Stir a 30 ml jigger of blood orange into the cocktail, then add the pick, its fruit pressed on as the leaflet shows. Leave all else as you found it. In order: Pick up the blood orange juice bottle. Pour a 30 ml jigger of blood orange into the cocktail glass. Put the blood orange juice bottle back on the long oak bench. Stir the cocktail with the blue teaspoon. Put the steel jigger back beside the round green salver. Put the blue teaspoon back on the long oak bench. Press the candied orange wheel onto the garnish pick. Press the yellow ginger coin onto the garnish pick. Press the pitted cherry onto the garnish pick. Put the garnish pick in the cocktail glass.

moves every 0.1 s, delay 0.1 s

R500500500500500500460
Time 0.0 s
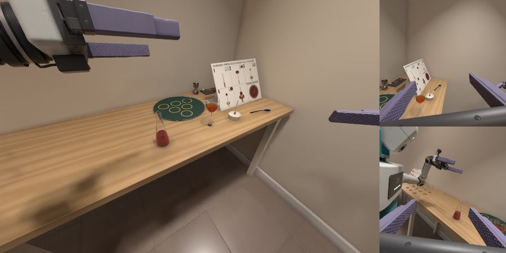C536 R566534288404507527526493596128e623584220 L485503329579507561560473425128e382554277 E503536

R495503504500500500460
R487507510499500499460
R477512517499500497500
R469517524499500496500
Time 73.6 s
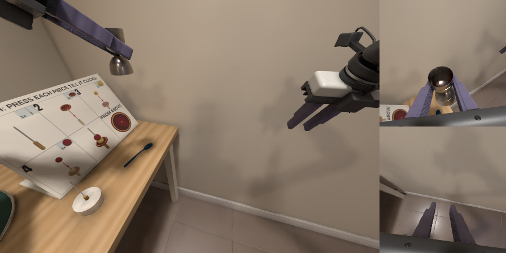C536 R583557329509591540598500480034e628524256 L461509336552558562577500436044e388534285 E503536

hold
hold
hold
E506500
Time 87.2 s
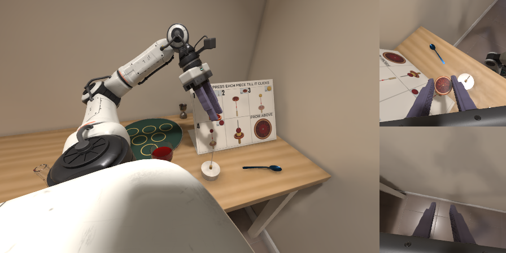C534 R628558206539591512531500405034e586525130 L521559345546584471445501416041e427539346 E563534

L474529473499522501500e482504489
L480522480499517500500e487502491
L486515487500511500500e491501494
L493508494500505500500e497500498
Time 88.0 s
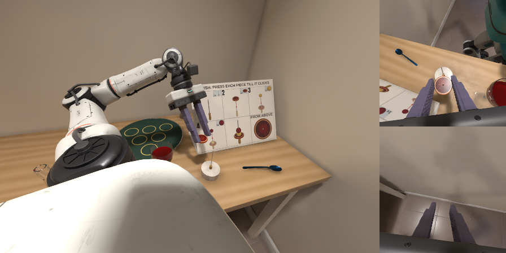C534 R628558206539591512531500405034e586525130 L511570335537584459425501434041e420540341 E563534

L506500493
L512502487
L517502481
L519503479
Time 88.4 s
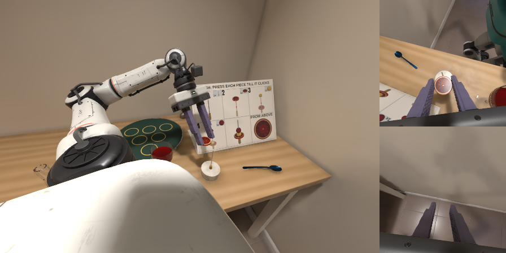C534 R628558206539591512531500405034e586525130 L516570330536584459425501434041e423539343 E563534

L515505483
L509506490
L504504496
hold
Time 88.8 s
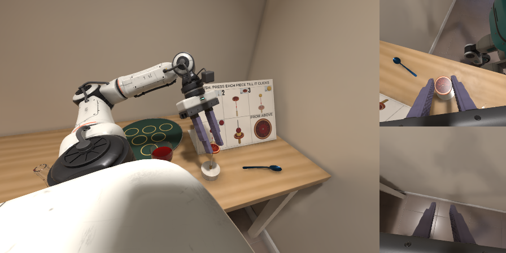C534 R628558206539591512531500405034e586525130 L521572325536584459425500434041e425539345 E563534

hold
L499501500
L499503500
L500503500
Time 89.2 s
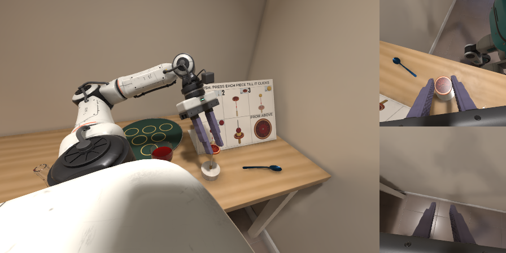C534 R628558206539591512531500405034e586525130 L520573325537584459425501434041e425539345 E563534

L500503500
L500504500
L500504500
L500503500
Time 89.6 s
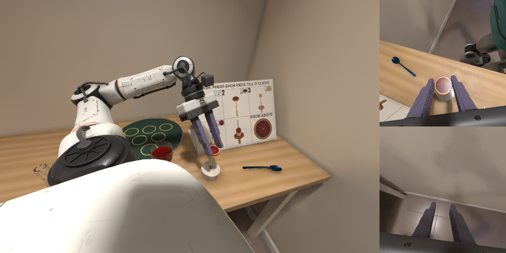C534 R628558206539591512531500405034e586525130 L520574325537584459425501434041e424539344 E563534

hold
hold
hold
L500510500
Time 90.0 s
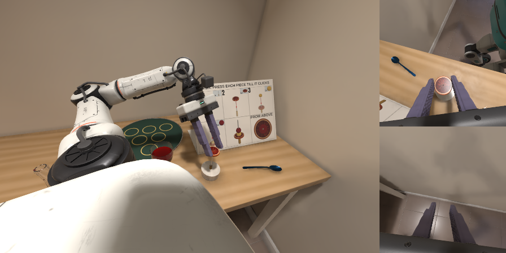C534 R628558206539591512531500405034e586525130 L520575325537584459425501434041e424539344 E563534

L500521500
L500529500
L500531500
L500528500
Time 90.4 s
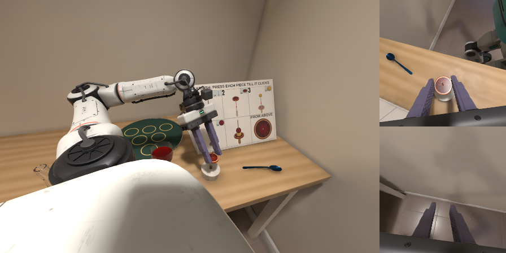C534 R628558206539591512531500405034e586525130 L521586325536584459425500434041e422539343 E563534

L500522500
L500514501
L500508501
L499506500
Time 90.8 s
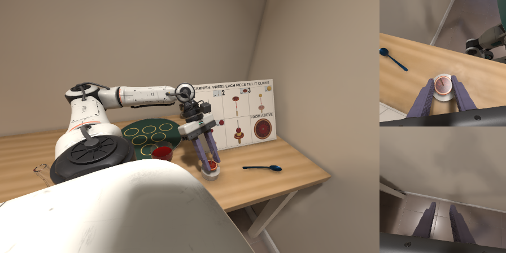C534 R628558206539591512531500405034e586525130 L521592325537583459425501434041e422538343 E563534

L499508500
L500508500e501504502
hold
hold
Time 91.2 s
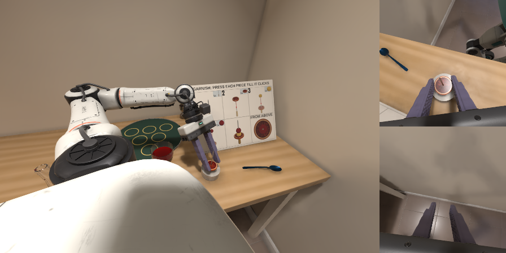C534 R628558206539591512531500405034e586525130 L521593325537583459425501434041e422539343 E563534

hold
L499504500
L499501500501500501512
L500500500
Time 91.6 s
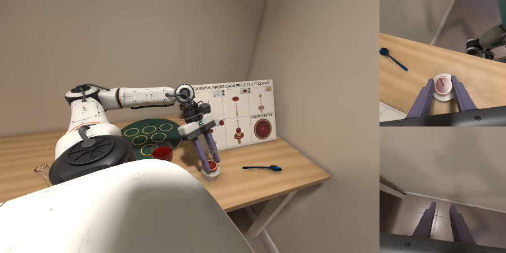C534 R628558206539591512531500405034e586525130 L521593325537583459425501434041e421539342 E563534

L500500500
hold
hold
hold
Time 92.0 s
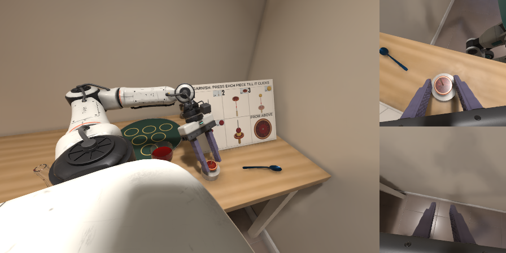C534 R628558206539591512531500405034e586525130 L521593325537584460425501434053e421539342 E563534

L499498500
L497489503
L494478507
L490466511
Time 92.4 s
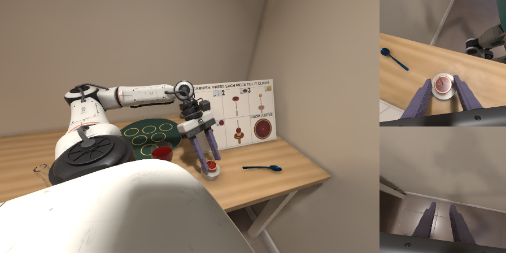C534 R628558206539591512531500405034e586525130 L519588327537584460425501434053e421539342 E563534

L488457512499500500500
L488450509496501499500
L489448506494502498484
L490447503492501497500
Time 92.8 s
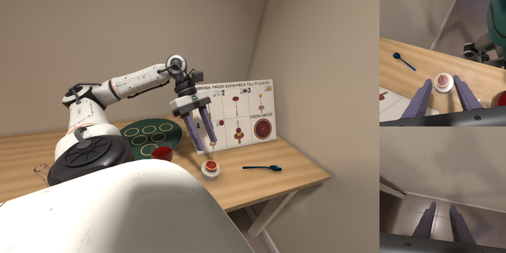C534 R628558206539591512531500405034e586525130 L514567331538581456424499434053e421539342 E563534

L491447504491499497500
L493451515493493497500e508501507
L496457528496485497500e507502506
L498465538498479498500
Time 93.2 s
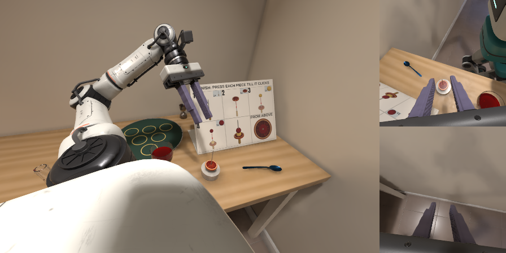C534 R628558206539591512531500405034e586525130 L511546337547575453432497426037e424540344 E563534

L500472544500475499500
L501477547501473499500
L501480548502473499500
L501483549503473500500
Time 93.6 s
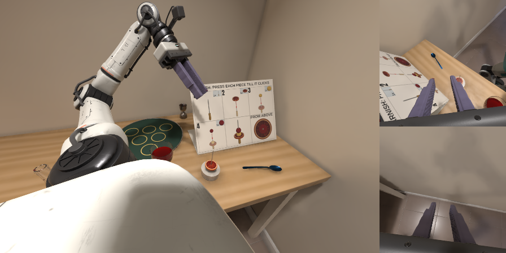C534 R628558206539591512531500405034e586525130 L510535357562574475465498406037e425539345 E563534

L501485549503473500500
L500487549503472500500
L499488549504472501500
L499490550504472501500
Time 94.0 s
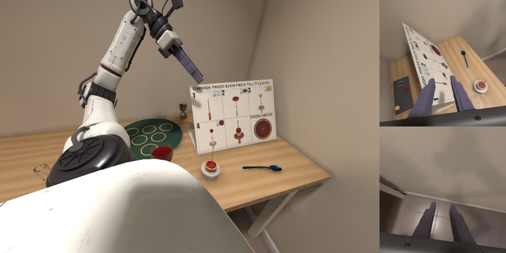C534 R628558206539591512531500405034e586525130 L510529378566575505506502400037e429537347 E563534

L499493550503472501500
L498497551503472501500
L498501552503473502500
L498508552503474502500
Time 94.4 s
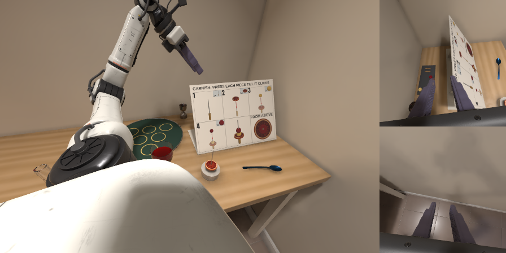C534 R628558206539591512531500405034e586525130 L509527400557576533545505411037e436536351 E563534

L498516551502474502500
L498525548500477502500
L499533543499481502500
L499541537499485503500
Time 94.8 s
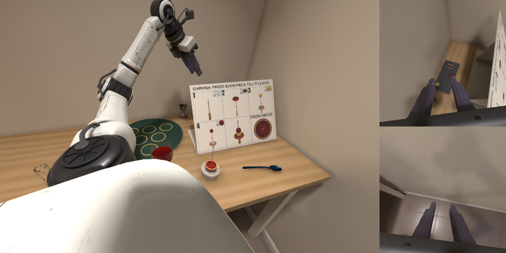C534 R628558206539591512531500405034e586525130 L508537421541578548572506431037e440536352 E563534

L499546530498489502500
L500550524497493502500
L500553519497496502500
L501554514496499501500
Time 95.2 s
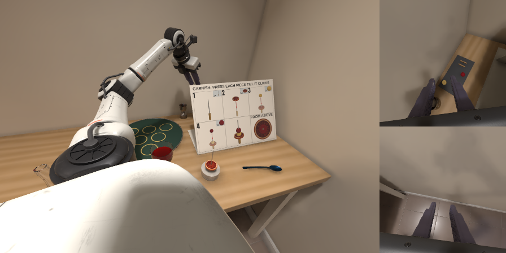C534 R628558206539591512531500405034e586525130 L508558432532581549579505440037e439538352 E563534

L501554511495501500500
L501552509495501501500
L501549508496501501500
L502538506497502500500
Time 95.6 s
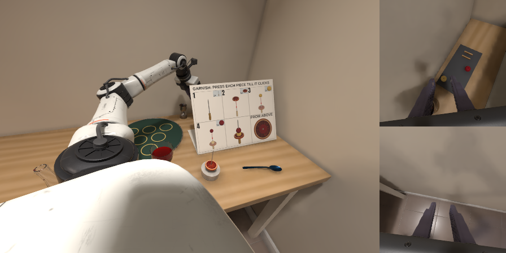C534 R628558206539591512531500405034e586525130 L508580436532585543579501438037e439539352 E563534

L501526504498501500500
L501513502
hold
hold
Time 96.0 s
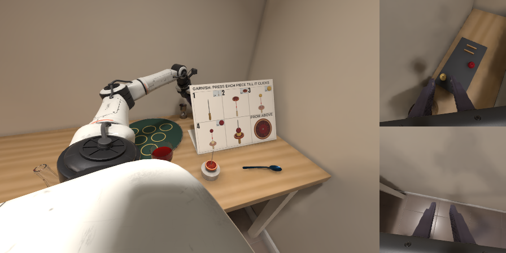C534 R628558206539591512531500405034e586525130 L509588437532585541578500438037e439540353 E563534

hold
hold
L503508504
L506517508
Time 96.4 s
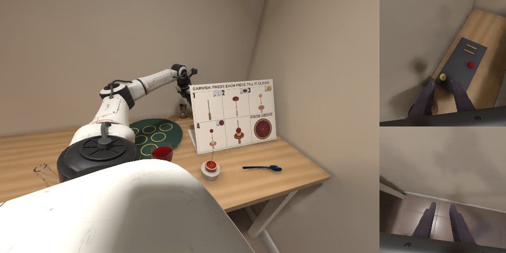C534 R628558206539591512531500405034e586525130 L509589438532585541578500438037e440540353 E563534

L508523510
L508523511
L508521510500500500500
L506517508
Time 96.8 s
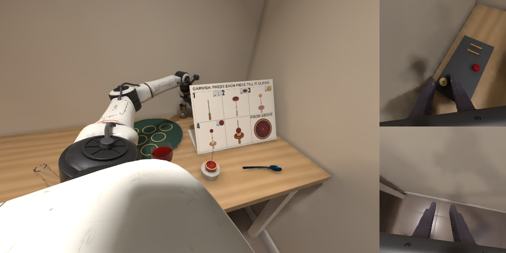C534 R628558206539591512531500405034e586525130 L513598442532586540578500438037e446544355 E563534

L504509504
L501502501
hold
L500500500500500500463
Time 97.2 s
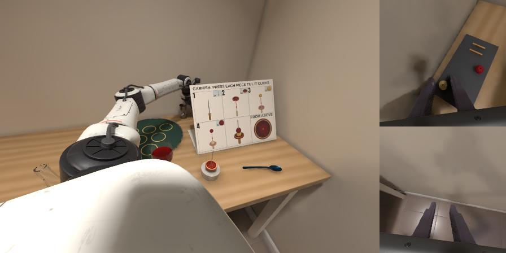C534 R628558206539591512531500405034e586525130 L514601443532586540578500438037e448544355 E563534

hold
L500500500
hold
hold
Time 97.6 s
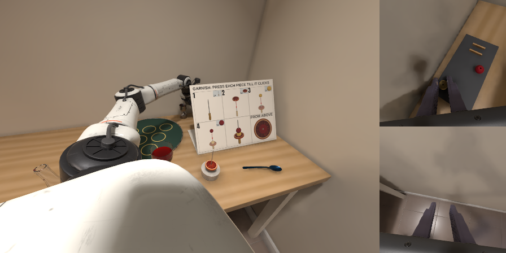C534 R628558206539591512531500405034e586525130 L514601443532586540578500438020e448544355 E563534

hold
hold
hold
L501489500
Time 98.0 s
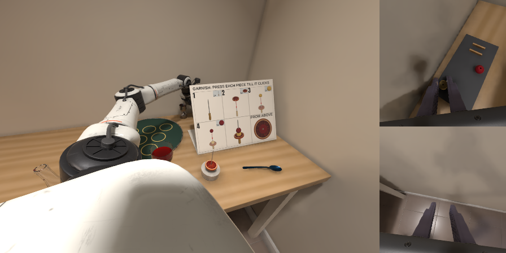C534 R628558206539591512531500405034e586525130 L514601443532586540578500438019e448544355 E563534

L502477499500501500500
L508465495
L515458491500502500500
L520455488500503500500
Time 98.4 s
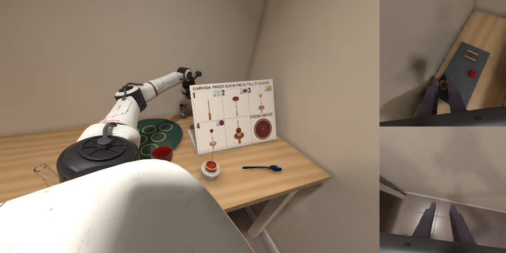C534 R628558206539591512531500405034e586525130 L517587441533586540577500436019e450543356 E563534

L523455487500503500500
L524456486500503500500
L524456486500504500500
L523455486500504500500
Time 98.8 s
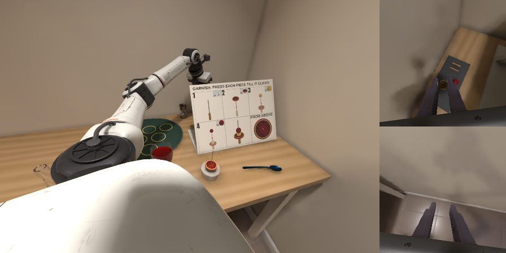C534 R628558206539591512531500405034e586525130 L527567435535585538573500432019e458539357 E563534

L523455486500504500500
L524456485500504501500
L524457484500504501500
L524458481500506500500
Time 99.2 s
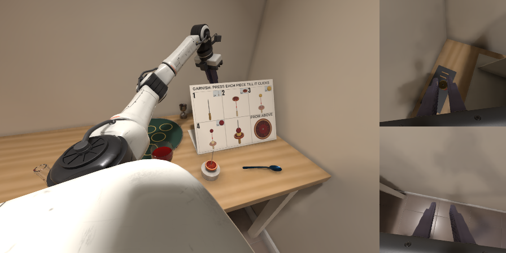C534 R628558206539591512531500405034e586525130 L537548429537586535569500428019e472531357 E563534

L523460477500508500500
L523463471501510500500
L523468465501513500500
L520476458500516500500
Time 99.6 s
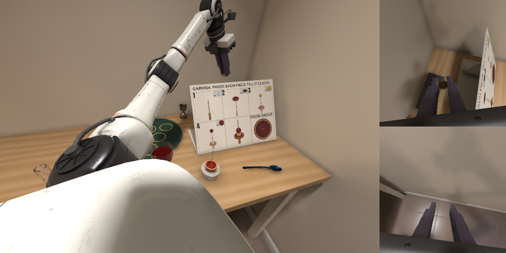C534 R628558206539591512531500405034e586525130 L547531416542586530557501418019e480523355 E563534

L517485453499519500500
L513496450499522500500
L509506448499523500500
L504514447499523500500e480517505
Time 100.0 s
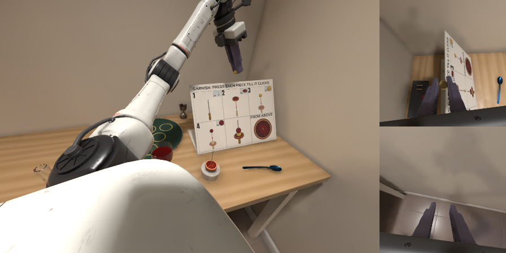C534 R628558206539591512531500405034e586525130 L554528395549586517530502404019e477526356 E563534

L500520448498524500500
L496524450498524500500
L492525451498524500500
L487526452499523500500
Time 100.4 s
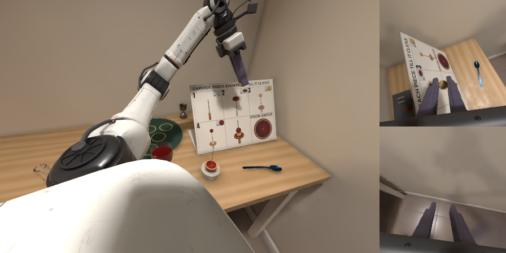C534 R628558206539591512531500405034e586525130 L552538373552586498495501400019e467533358 E563534

L482526454499523500500
L477527457498522501500
L474527460498521501500
L470527463499521500500
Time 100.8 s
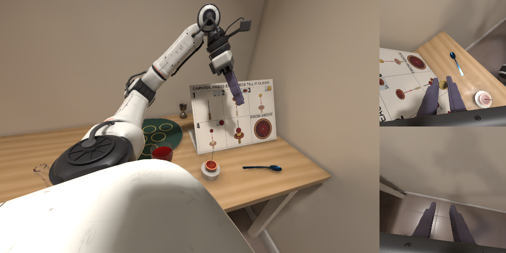C534 R628558206539591512531500405034e586525130 L543549354548586482463501407019e453538357 E563534

L466527466499520500500
L462527469499519501500
L460527472499518501500
L460526476499517500500
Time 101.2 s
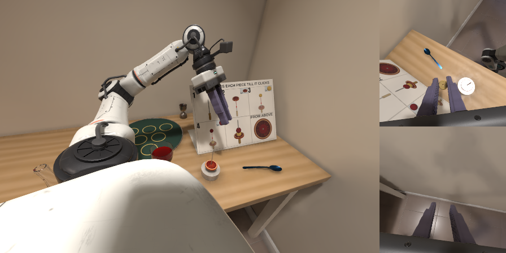C534 R628558206539591512531500405034e586525130 L528560340541586469439501421019e434537350 E563534

L462523479499515500500
L469518484499511501500
L479512490499507501500e483497488
L489506495500504500500e494501495
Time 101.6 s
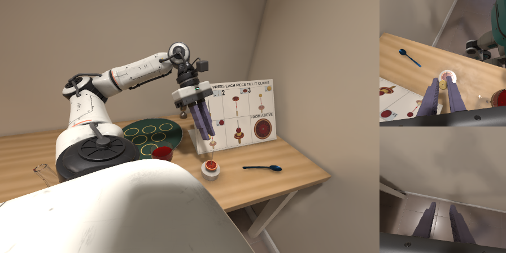C534 R628558206539591512531500405034e586525130 L514568333535586462426500433019e421533342 E563534

hold
hold
hold
L505501495
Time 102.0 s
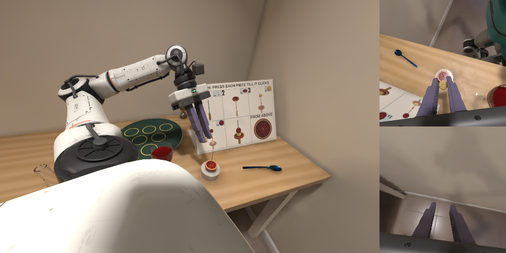C534 R628558206539591512531500405034e586525130 L513569333534586462425500434019e421534342 E563534

L510502490
L514503486
L514503484
L511504487
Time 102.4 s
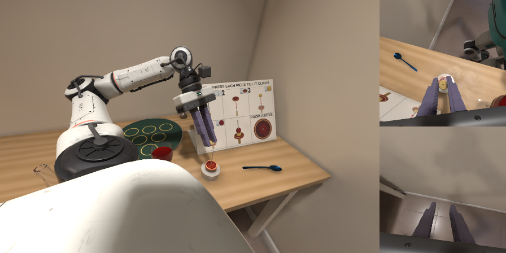C534 R628558206539591512531500405034e586525130 L519570327534586462425501434019e424534344 E563534

L507506492
hold
hold
hold
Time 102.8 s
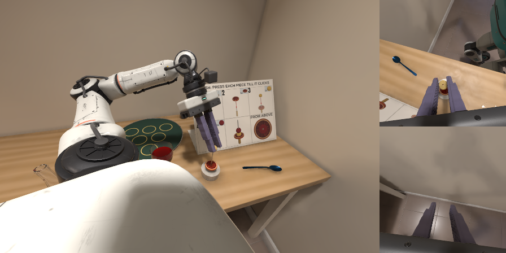C534 R628558206539591512531500405034e586525130 L521572325535586462425501434019e425535345 E563534

L500501500
L500503500
L500504500
L500503500
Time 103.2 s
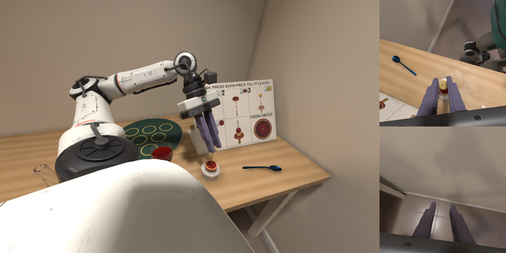C534 R628558206539591512531500405034e586525130 L521573325535586462425501434019e425535345 E563534

L500504500
L499504500
hold
L500501500
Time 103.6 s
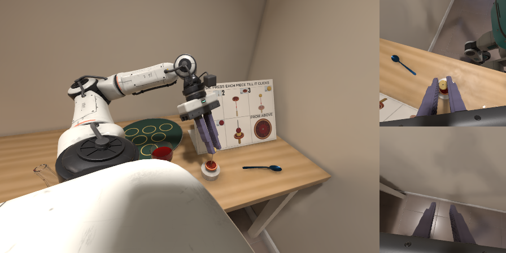C534 R628558206539591512531500405034e586525130 L520574325535586462425501434019e424534344 E563534

hold
hold
L500509500
L500519500
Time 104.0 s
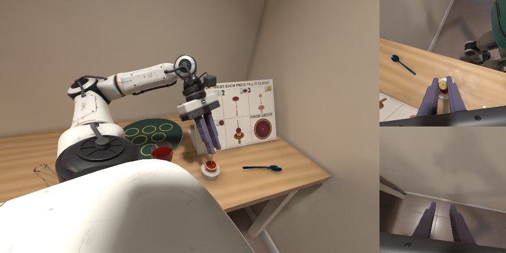C534 R628558206539591512531500405034e586525130 L520576325534586462425500434019e424534344 E563534

L500526500
L500529501
L500525500
L500520500
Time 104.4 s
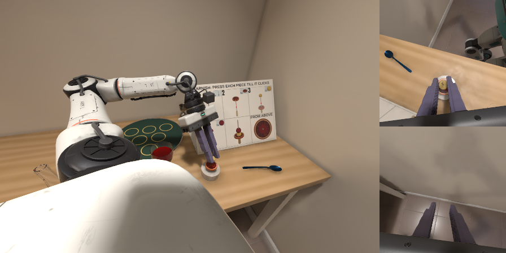C534 R628558206539591512531500405034e586525130 L521587325535586461425500434019e423533343 E563534

L500513500
L499508501
L499506501
L499508500500500501500
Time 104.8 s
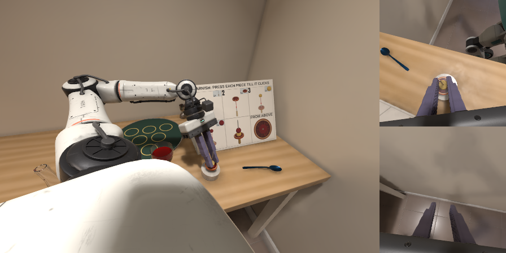C534 R628558206539591512531500405034e586525130 L521591325535585461425501434019e422533343 E563534

L500508500
hold
L499509500
hold
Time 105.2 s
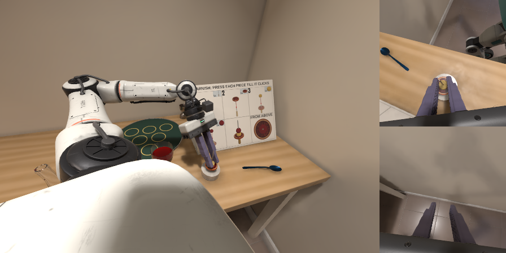C534 R628558206539591512531500405034e586525130 L521591326535585461425501434020e423533343 E563534

hold
L499504500
L499500500500500502517
hold
